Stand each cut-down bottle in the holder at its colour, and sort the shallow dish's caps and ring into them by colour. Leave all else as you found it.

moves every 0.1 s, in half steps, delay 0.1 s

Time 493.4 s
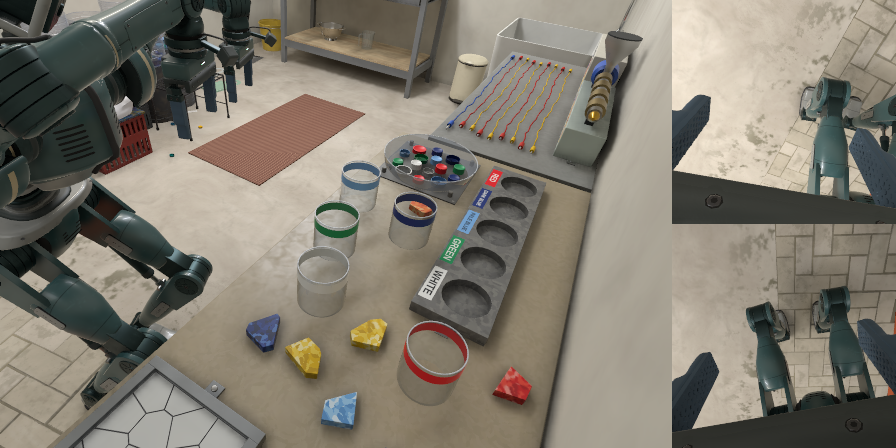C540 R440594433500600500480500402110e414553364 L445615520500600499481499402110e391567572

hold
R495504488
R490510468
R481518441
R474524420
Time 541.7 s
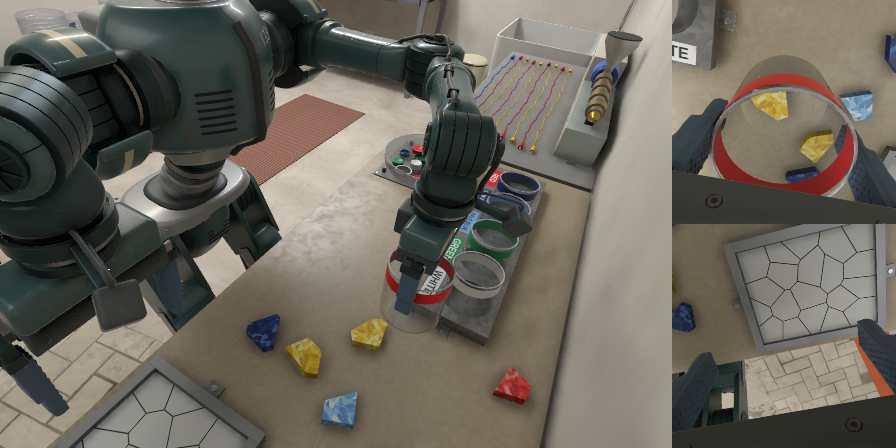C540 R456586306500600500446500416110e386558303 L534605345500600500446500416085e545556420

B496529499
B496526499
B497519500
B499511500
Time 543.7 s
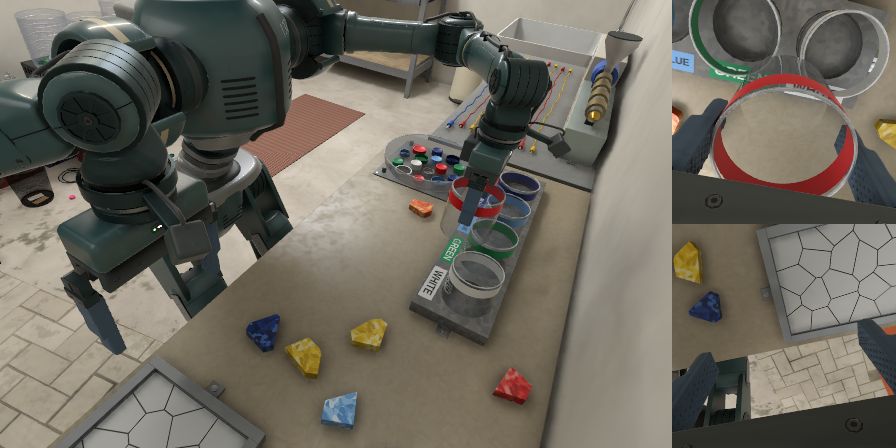C540 R461586317500600500446500416110e391558314 L570605392500600500446500416085e566557467

L568496583
L568498585
L570500587
L570500587
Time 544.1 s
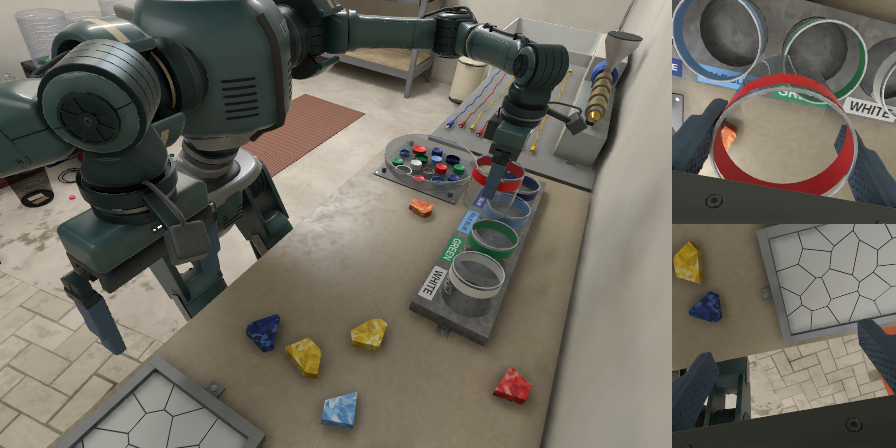C540 R461586317500600500446500416110e391558314 L585605410500600500445500416085e567558484

L570498585500500500500
L570496585e492496553
L570498587e491492547
L570498587
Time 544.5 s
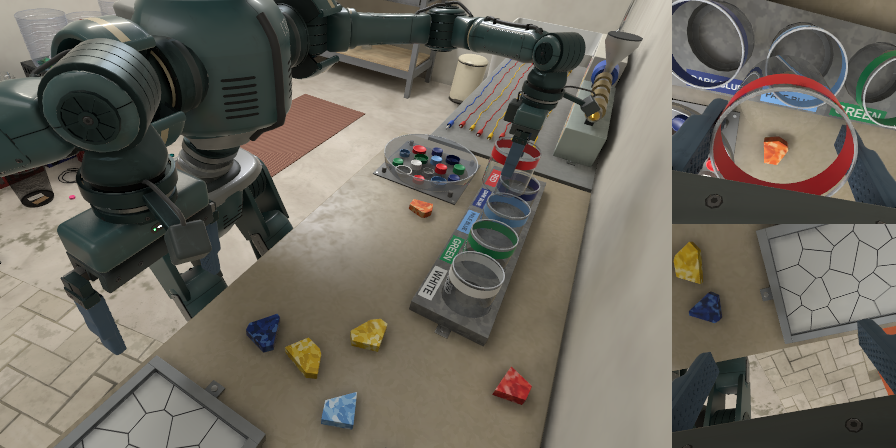C540 R461586317500600500446500416110e391557314 L600604429500600500445500416085e565557496

L570498583
L570498583
L568500585
L570502587
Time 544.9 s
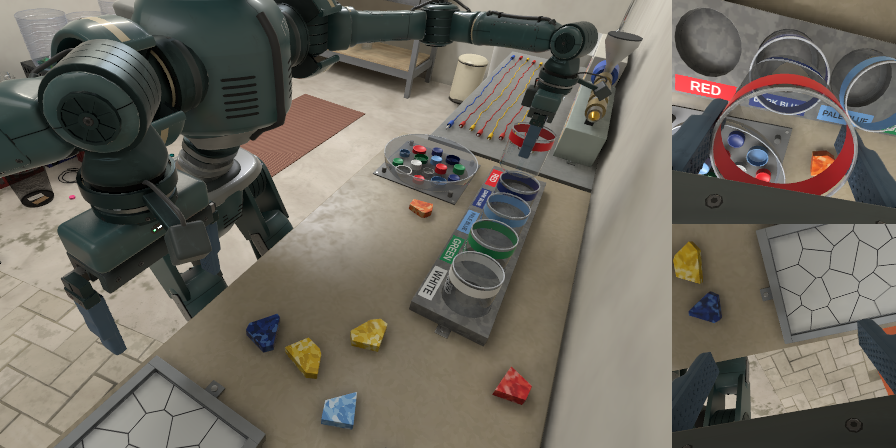C540 R461586317500600500446500416110e391557314 L616604448500600500445500416085e564558502

L565514579500500500500
L560532572
L542562550500500498500e502516500
L521582522e502520500
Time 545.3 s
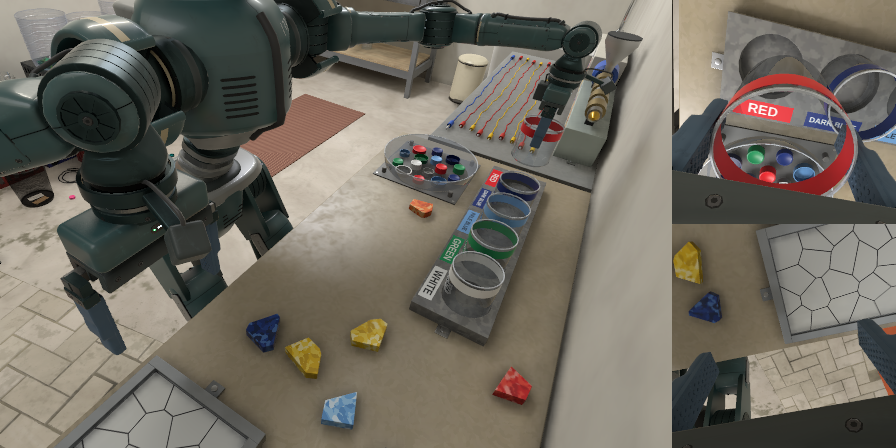C540 R461586317500600500446500416110e391557314 L628611463499600500445500416085e564560502

L509578509e498528500
L502562500e500528498
L500534498e502510498
L500512500e500502500
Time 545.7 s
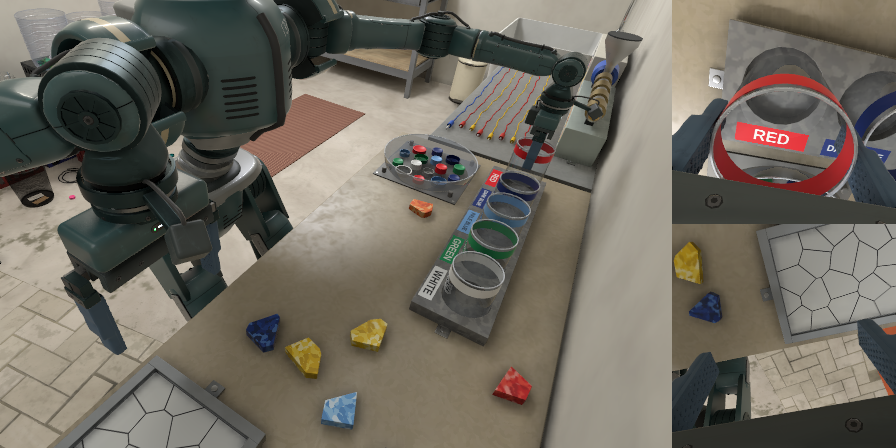C540 R461586317500600500446500416110e391558314 L629625464500600500445500416085e564565501

hold
hold
L500514500
L500528502
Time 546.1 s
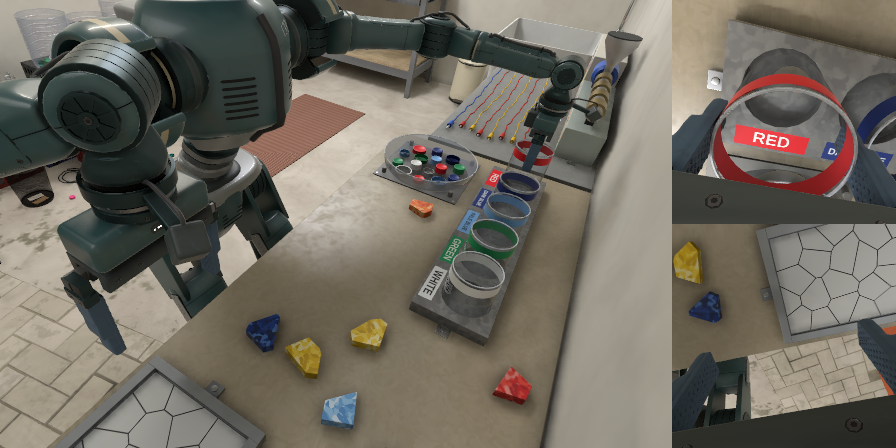C540 R461586317500600500446500416110e391558314 L629626464500600500445500416085e564565501

L500534500
L500532500
L500526500
L502518500
